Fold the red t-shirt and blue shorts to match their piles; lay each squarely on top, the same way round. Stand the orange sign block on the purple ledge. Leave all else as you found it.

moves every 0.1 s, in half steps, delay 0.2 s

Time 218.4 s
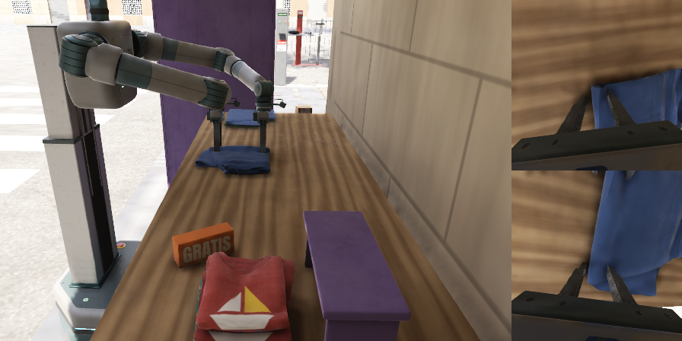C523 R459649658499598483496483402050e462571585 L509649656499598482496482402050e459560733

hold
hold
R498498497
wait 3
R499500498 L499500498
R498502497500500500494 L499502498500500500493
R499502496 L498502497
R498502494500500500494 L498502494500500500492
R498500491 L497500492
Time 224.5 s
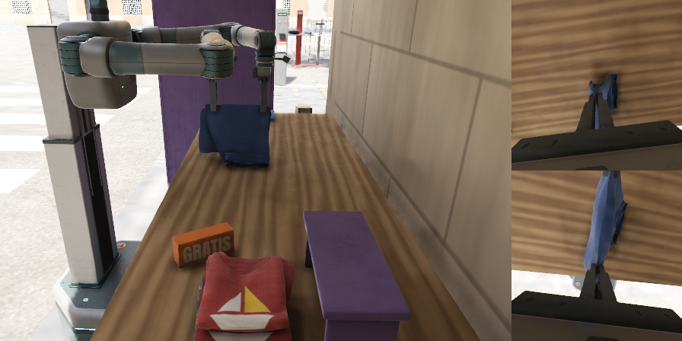C523 R459596634500600498496498400007e469537552 L509597632500600497496497400007e471528709

R501444472503496500500 L502444476504496499500
R503446470503496500500e492456462 L505446479
R504448472501494502500e490442466 L506448481502494499500
R509452471500494500500e488442464 L509450486502492499500
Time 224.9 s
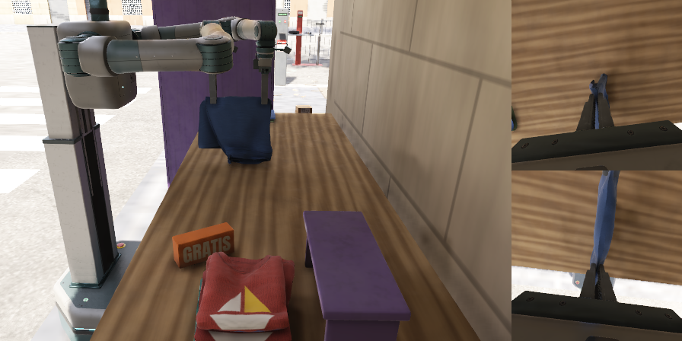C523 R459588629500600499498499400007e468532546 L509588629500600499497499400007e471522704

R516452468500486500500 L516452491500486500500
R526454464498480501500 L525454497497480500500
R538456457497472500500e488472467 L536456506497472500500
R547460453496468501500e483456460 L543460511496466498500
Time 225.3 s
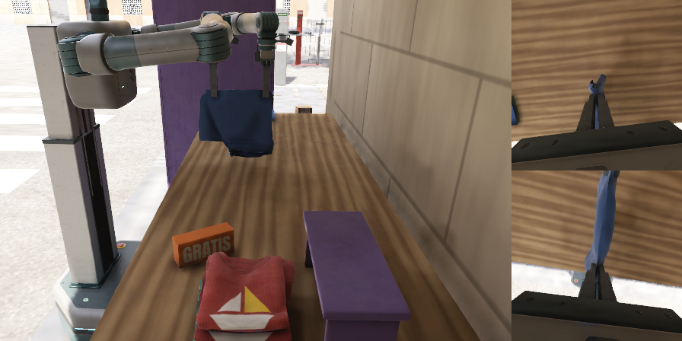C523 R461581625500600500503500400007e466524541 L511580626500600500502500400007e471518701

R552468452494464499500e484460465 L545468517496464498500
R556474451494462499500 L543474518496462498500
R557482453494458499500 L541482522495460496500
R562488452494458499500e489488471 L539488523495458496500
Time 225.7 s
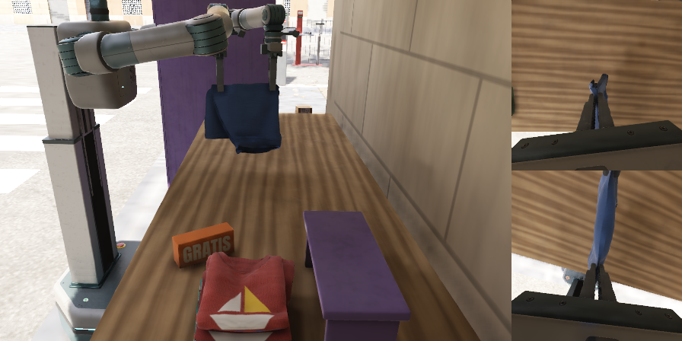C523 R468575619500600498517498402007e465519536 L517575628500600498517498402007e471516700

R566492451495456496500e487480472 L539492526495454496500
R569492452495454496500e487480472 L537492527495452496500
R574492453494450495500 L536492528495450496500
R579492452494450495500 L533492528494450495500
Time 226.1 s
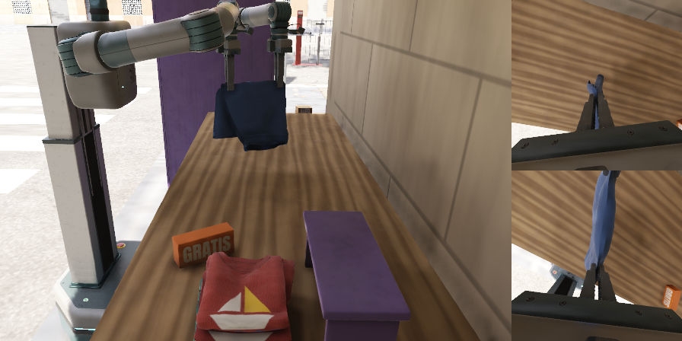C523 R479573610502600495542495409007e462515530 L525573632502600495542495409007e471516702

R581496455494448495500 L532494526494450495500e499496508
R585496457494450495500 L529496526494450495500
R585496460494450495500 L528496524495450494500
R587496463495452494500 L525496521495452494500
